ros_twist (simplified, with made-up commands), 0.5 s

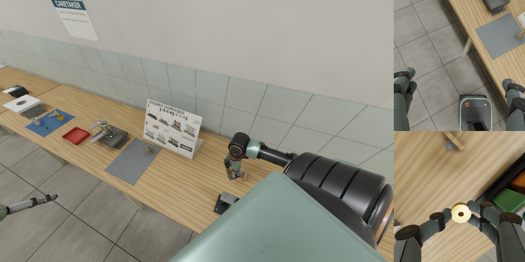R 310 -388 988, 0 -1 -100, -97 26 -1, 20, tips 0 -18 145, 12 19 146, -12 18 146. L 500 301 1207, 42 -6 -91, -2 -100 5, 126, tips 0 75 145, 12 -74 147, -12 -74 147. Base. Head -35 47. Camera 117 -47 1677, 55 -39 -73, -58 -82 0

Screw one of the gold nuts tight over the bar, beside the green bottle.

right_twist: {linear: {x: -0.114, y: 0.146, z: 0.020}, angular: {x: 0.00, y: 0.01, z: 0.65}}
right_gripper: {position: 0.005}
right_thumb: {thumb_x: 0.000, thumb_y: 0.000, thumb_z: 0.000}
right_index: {index_x: 0.000, index_y: 0.000, index_z: 0.000}
right_middle: {middle_x: 0.000, middle_y: 0.000, middle_z: 0.000}
left_twist: {linear: {x: 0.000, y: -0.001, z: 0.000}, angular: {x: 0.00, y: 0.00, z: 0.00}}
left_gripper: {position: 0.126}
left_thumb: {thumb_x: 0.000, thumb_y: 0.000, thumb_z: 0.000}
left_index: {index_x: 0.000, index_y: 0.000, index_z: 0.000}
left_middle: {middle_x: 0.000, middle_y: 0.000, middle_z: 0.000}
cmd_vel: {linear: {x: 0.000, y: 0.000}, angular: {z: 0.000}}
head: {pan: 0.00, tilt: 0.00}
